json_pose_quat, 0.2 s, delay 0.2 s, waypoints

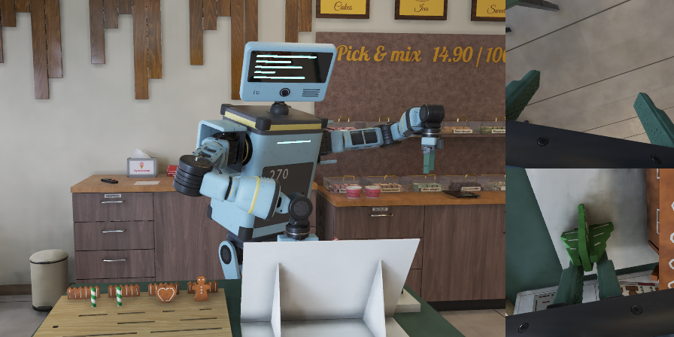R 410 -278 892, 0 0 -100, 58 82 0, 16. L 415 431 1151, -1 -1 -100, -35 94 0, 110. Base. Camera 1323 -1241 1367, -75 65 -12, 66 76 0
{"right": {"position": [0.410, -0.278, 0.892], "rotation": [0.002, 0.302, 0.953, 0.000], "gripper": 0.016}, "left": {"position": [0.415, 0.431, 1.151], "rotation": [0.003, 0.179, -0.984, 0.003], "gripper": 0.110}, "base": [0.000, 0.000, 0.000]}

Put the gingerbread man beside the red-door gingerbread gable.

{"right": {"position": [0.404, -0.287, 0.946], "rotation": [-0.001, 0.306, 0.952, -0.002]}, "left": {"rotation": [0.002, 0.173, -0.985, 0.002]}, "base": [-0.001, 0.000, 0.000]}
